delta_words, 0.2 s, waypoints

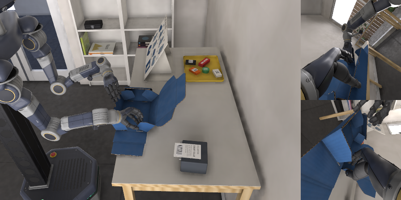R -107 910 883, 67 74 -5, 10 -3 99, 23, tips 15 27 125, 21 64 125, 4 65 125, -13 65 122, -28 67 109. L -225 877 1046, 42 76 -50, -4 57 82, 96, tips 15 12 123, 21 -104 125, 4 -106 125, -13 -107 122, -28 -103 103. Base. Camera 1768, -3 65 76, 100 5 0

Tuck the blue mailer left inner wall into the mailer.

R right 0 close 4t500504500i500498500m500497500r500497500l501496500 L right 0 close 1t499500500i500498499m500500500r500500500l500500500 B500500500
